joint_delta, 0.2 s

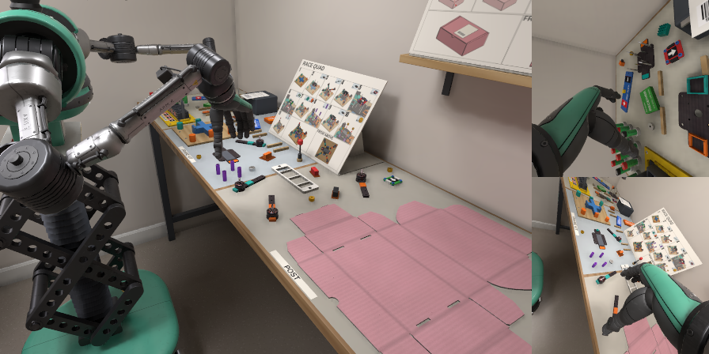R joints -8 61 31 118 92 -86 -33, 383 -359 184, 1 0 -100, 64 77 1, 96, tips 15 -12 123, 21 106 124, 4 106 125, -13 107 122, -28 104 102. L joints 75 43 -68 56 26 -89 43, 590 512 118, -38 39 -84, -72 -69 1, 96, tips 15 12 123, 23 -106 124, 6 -106 125, -10 -40 66, -21 -39 60. Torso joints 297. Base. Camera 139 -1077 494, 38 80 -47, 90 -43 -1

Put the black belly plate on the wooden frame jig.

Rt500500500i500500500 L503483498462492513499500t500500500i500500500r500500501l500500500
